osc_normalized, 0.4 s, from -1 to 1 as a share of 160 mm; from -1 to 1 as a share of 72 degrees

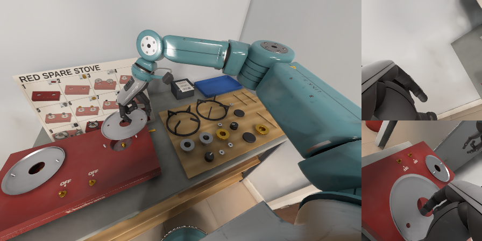R 520 -13 979, 1 -6 -100, -7 100 -6, 32, tips 15 15 124, 16 79 125, 7 45 63. L 543 513 1007, 0 0 -100, -95 -31 0, 10, tips 15 -29 124, 16 -65 125, 6 -43 74. Base. Head -23 46. Camera 181 -31 1273, 64 -27 -72, -39 -92 0

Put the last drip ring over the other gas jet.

[-0.018, 0.198, -0.083, -0.001, 0.002, 0.126, 0.66, 0.000, 0.000, 0.000, 0.000, 0.000, 0.000, 0.000, 0.000, 0.000, 0.000, 0.000, 0.000, 0.000, 0.000, 0.000, 0.77, 0.000, 0.000, 0.000, 0.000, 0.000, 0.000, 0.000, 0.000, 0.000, 0.000, 0.000, 0.000, 0.000, 0.000]
